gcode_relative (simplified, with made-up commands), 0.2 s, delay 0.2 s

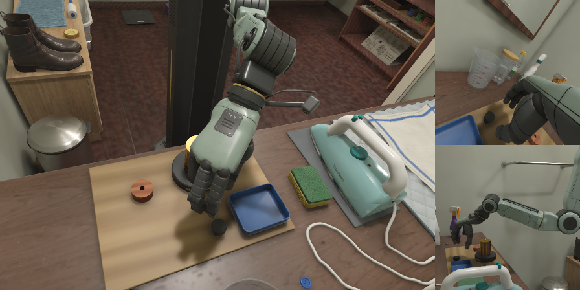R 539 -347 104, 16 -9 -98, 41 -90 15, 52, tips 19 21 149, 31 92 150, 8 92 150, -13 49 79. Camera 727 -541 532, -50 44 -74, 51 85 15

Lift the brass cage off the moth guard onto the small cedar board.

G91 G1 X-16.3 Y3.5 Z6.2 A-0.2 B-2.7 C-7.6 S57.6
M100 (thumb) -0.1 -1.4 0.0
M100 (index) 0.0 2.4 0.0
M100 (middle) 0.0 2.6 0.0
